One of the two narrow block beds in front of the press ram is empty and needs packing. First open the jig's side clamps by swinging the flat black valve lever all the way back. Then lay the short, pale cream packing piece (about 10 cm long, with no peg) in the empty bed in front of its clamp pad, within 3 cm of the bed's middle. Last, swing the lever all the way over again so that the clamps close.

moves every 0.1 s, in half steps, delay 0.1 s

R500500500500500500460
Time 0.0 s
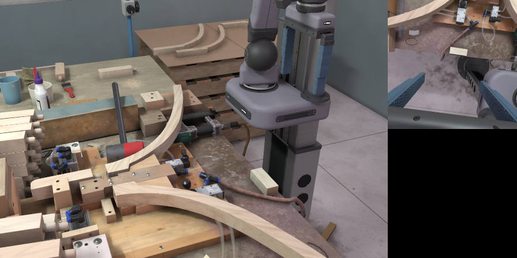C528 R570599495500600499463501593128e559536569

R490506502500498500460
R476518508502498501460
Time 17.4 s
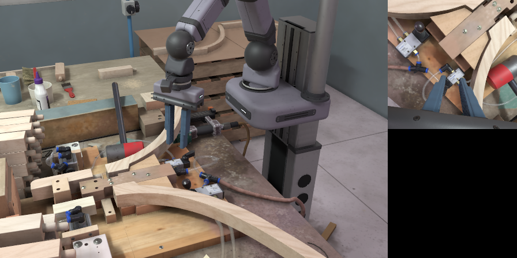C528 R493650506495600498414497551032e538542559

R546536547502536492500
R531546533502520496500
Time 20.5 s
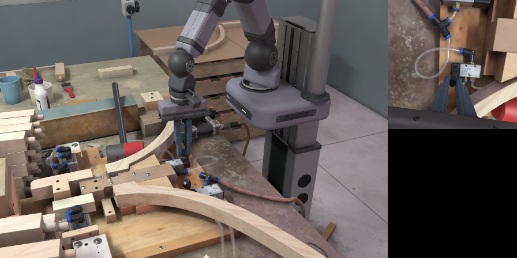C528 R496666518500600500405500469015e534543558

hold
R494500499498496499517
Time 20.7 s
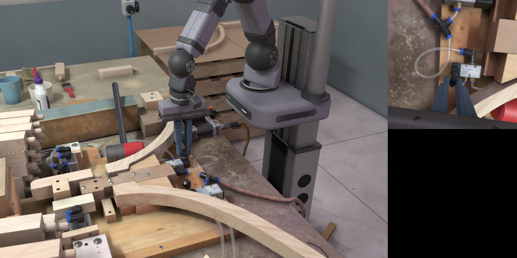C528 R496666518500600500405500468015e534543558

R494496499
R496482500500498500500
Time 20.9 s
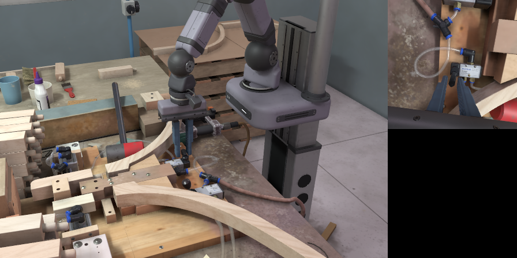C528 R496666518500600500406500467031e534543558

R500464500
R504440502
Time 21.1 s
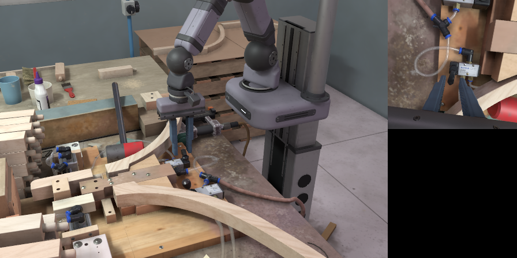C528 R495663518500600500406500467032e535543559

R505422503500500500540
R513414504501500498540
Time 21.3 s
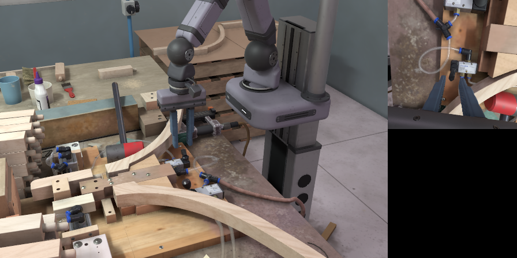C528 R496656518499600500406499466046e537541561

R522414509501500498540
R530420512500500500540
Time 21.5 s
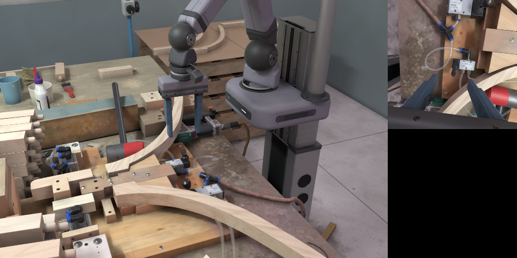C528 R498646518500600500406500466086e542539566

R535428515500500500528
R531446513
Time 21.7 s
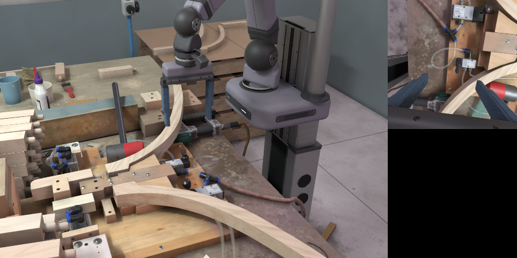C528 R501637520499600500406499466125e547537571

R521466508
R510484503
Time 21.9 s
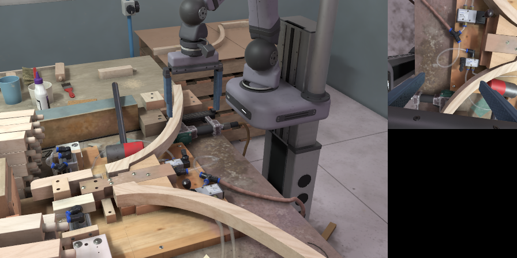C528 R504633521499600500406499467128e551536575

hold
hold
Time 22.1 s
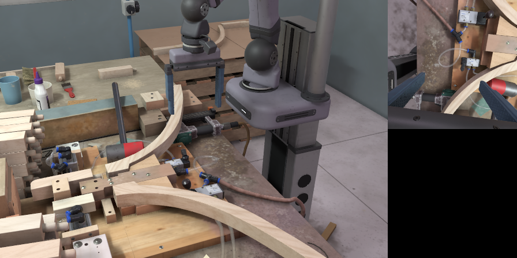C528 R505631522500600500406500467128e552536576

hold
hold
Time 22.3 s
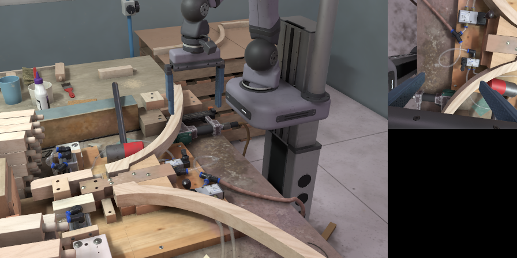C528 R505631521500600500406500467128e552536576

R500500500
hold
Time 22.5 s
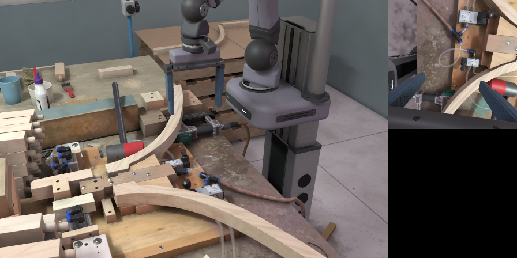C528 R505631521500600500406500467128e552536576

hold
hold
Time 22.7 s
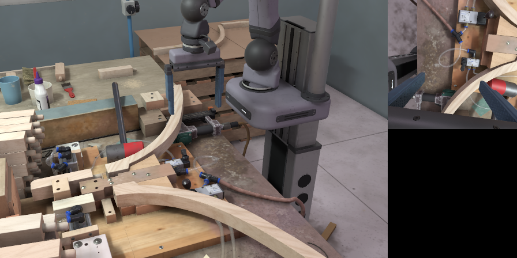C528 R505631521500600500406500467128e552536576

hold
hold
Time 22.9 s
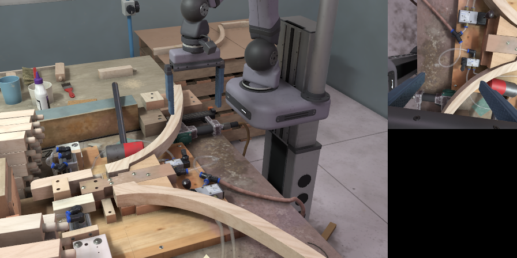C528 R505631521500600500406500467128e552536576

done
